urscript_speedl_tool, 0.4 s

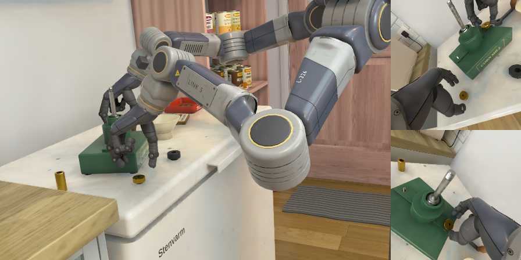R -225 279 1107, 0 100 0, -100 0 -1, 37, tips 13 21 124, 24 73 126, 6 73 125, -10 40 66, -21 39 59. L -153 305 869, 0 100 0, 94 0 -34, 55, tips 15 -12 125, 23 -82 125, 6 -82 125, -10 -40 66, -21 -39 60. Base. Camera 1208, -2 27 96, 100 8 0

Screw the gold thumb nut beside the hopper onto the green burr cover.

speedl(in_tool([0.025, -0.022, -0.002, 0.00, 0.00, 0.00]), a=5) # right
rq_move(151) # right
set_thumb([0.004, 0.002, 0.000]) # right
set_index([0.000, 0.000, 0.000]) # right
set_middle([0.000, 0.000, 0.000]) # right
set_ring([0.000, 0.000, 0.000]) # right
set_little([0.000, 0.000, 0.000]) # right
speedl(in_tool([-0.001, 0.001, 0.000, 0.00, 0.00, 0.00]), a=5) # left
rq_move(107) # left
set_thumb([0.000, 0.000, 0.000]) # left
set_index([0.000, 0.000, 0.000]) # left
set_middle([0.000, 0.000, 0.000]) # left
set_ring([0.000, 0.000, 0.000]) # left
set_little([0.000, 0.000, 0.000]) # left
set_base([0.000, 0.000, 0.000])
